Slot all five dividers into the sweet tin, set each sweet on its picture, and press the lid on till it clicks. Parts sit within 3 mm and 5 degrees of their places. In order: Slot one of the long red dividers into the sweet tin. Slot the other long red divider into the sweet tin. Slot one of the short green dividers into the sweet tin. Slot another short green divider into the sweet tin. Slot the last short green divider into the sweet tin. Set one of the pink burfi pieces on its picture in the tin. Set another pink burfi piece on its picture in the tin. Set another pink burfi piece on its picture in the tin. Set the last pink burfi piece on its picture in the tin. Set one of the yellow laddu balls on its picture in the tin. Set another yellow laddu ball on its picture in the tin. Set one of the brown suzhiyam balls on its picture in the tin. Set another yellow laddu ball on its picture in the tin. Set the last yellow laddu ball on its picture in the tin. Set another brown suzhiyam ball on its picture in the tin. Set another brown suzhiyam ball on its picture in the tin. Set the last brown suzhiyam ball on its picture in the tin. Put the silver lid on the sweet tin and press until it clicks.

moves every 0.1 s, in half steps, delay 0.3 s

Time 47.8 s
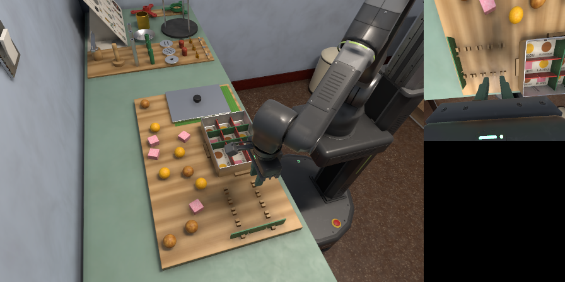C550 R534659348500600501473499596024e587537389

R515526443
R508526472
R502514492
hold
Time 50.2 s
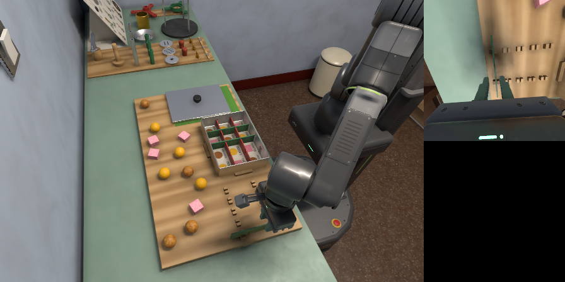C550 R538669323500600500473500596024e585547371

R500516502
hold
hold
R502498502498500500476
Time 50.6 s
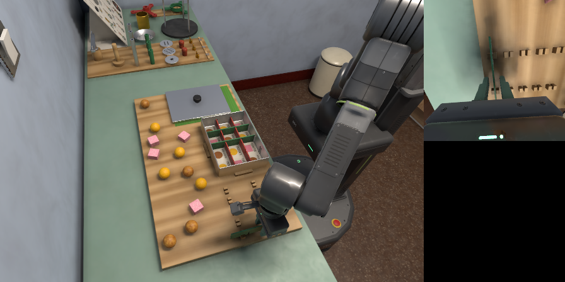C550 R537678323500600500472500596024e582551367

hold
hold
hold
hold
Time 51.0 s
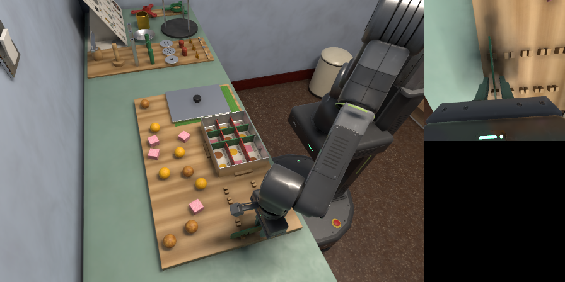C550 R537679323500600500472500596024e581552367

hold
hold
hold
hold
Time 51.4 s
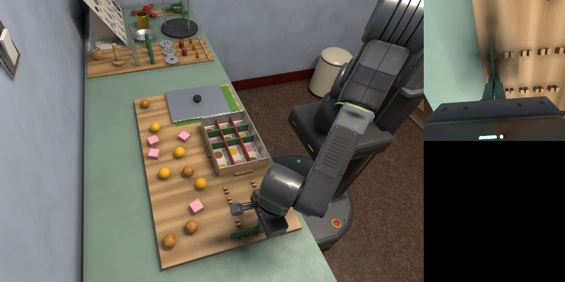C550 R537679323500600500472500596002e581552367

hold
R502484502
R502462502
R500434508
R499416520
R493418550
R488436579
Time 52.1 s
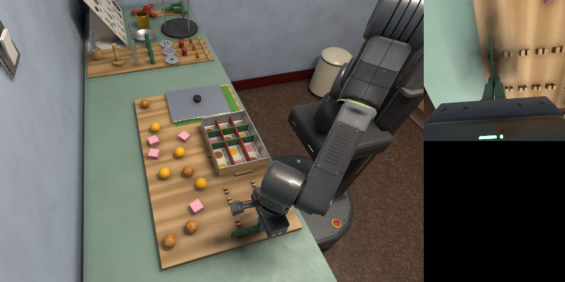C550 R537675323500600499472501596002e583550369

R484458601
R484476609
R482488613
R482496613502502500500
